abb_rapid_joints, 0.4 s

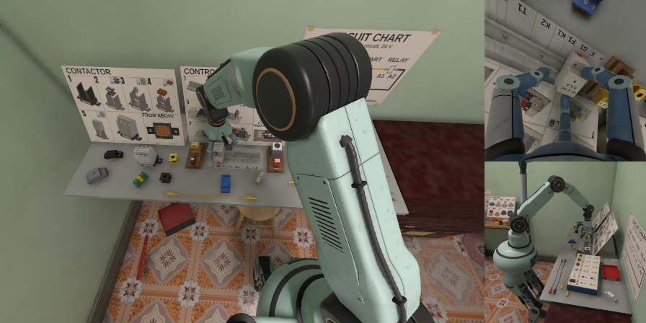R joints -34 38 88 -5 46 -51, 459 315 70, 2 1 -100, 3 100 1, 57, tips 0 -37 146, 32 18 146, -32 18 146. Torso joints 288. Base. Camera 39 213 672, 51 2 -86, 4 -100 0
MoveAbsJ [-33.7,38.3,88.3,-5.4,46.4,-51.3], vmax, fine, tool0;
g_MoveTo 57.2;
Set_thumb [0.0,-36.8,146.4];
Set_index [31.9,18.0,146.3];
Set_middle [-31.6,18.1,146.3];
Set_torso [287.7];
Set_base [0.0,0.0,0.0];

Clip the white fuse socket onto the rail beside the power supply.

MoveAbsJ [-29.3,31.1,90.5,-3.0,50.7,-54.6], vmax, fine, tool0;
g_MoveTo 57.7;
Set_index [31.9,19.1,146.3];
Set_middle [-31.7,18.0,146.3];
Set_base [-0.1,0.2,0.0];
